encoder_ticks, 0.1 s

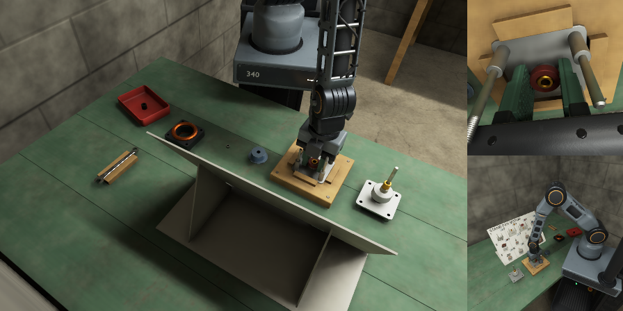R joints -22 41 122 -1 17 47, 400 135 847, 1 0 -100, 42 91 0, 29. Torso joints 569. Base. Camera 967 16 1465, -66 -10 -74, -16 99 1
1801,2511,3439,2040,2238,2582,29,569,0,0,2048

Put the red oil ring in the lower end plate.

1801,2511,3439,2040,2238,2582,44,569,0,0,2048
